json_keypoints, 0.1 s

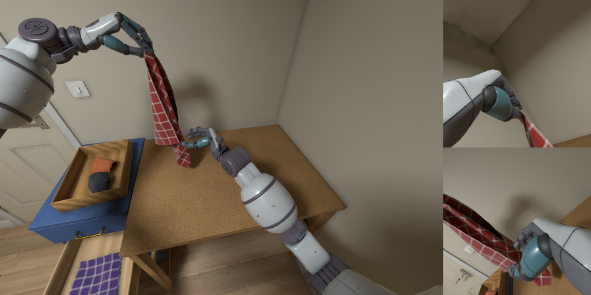R 738 12 1067, 39 90 -21, 92 -40 0, 44, tips 21 26 153, 30 90 155, 6 90 155. L 820 96 1386, 19 -79 -59, -14 57 -81, 0, tips 17 -48 155, 26 -60 154, 6 -62 155. Base. Head -12 41. Camera 165 -17 1506, 74 -15 -66, -20 -98 0
{"right": {"points": [691.6, -95.5, 1091.6, 709.1, 24.9, 1066.8, 767.6, -0.5, 1067.0], "thumb": [21.5, 26.0, 153.3], "index": [30.1, 90.1, 154.9], "middle": [5.7, 90.2, 154.8]}, "left": {"points": [796.7, 190.8, 1456.5, 818.5, 102.2, 1377.9, 821.3, 90.8, 1394.1], "thumb": [17.2, -47.5, 154.5], "index": [26.2, -60.3, 153.7], "middle": [6.3, -62.4, 154.7]}, "base": [0.0, 0.0, 0.000], "head": [-0.201, 0.721]}

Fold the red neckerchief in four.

{"right": {"points": [692.2, -92.5, 1091.6, 709.7, 27.9, 1066.8, 768.3, 2.5, 1067.0], "thumb": [21.8, 26.6, 153.3], "middle": [5.7, 90.3, 154.8]}, "left": {"points": [796.6, 191.0, 1456.6, 818.4, 102.3, 1378.1, 821.1, 90.9, 1394.3], "thumb": [24.5, -80.6, 141.8], "index": [28.9, -44.4, 146.5], "middle": [6.7, -53.9, 150.4]}}
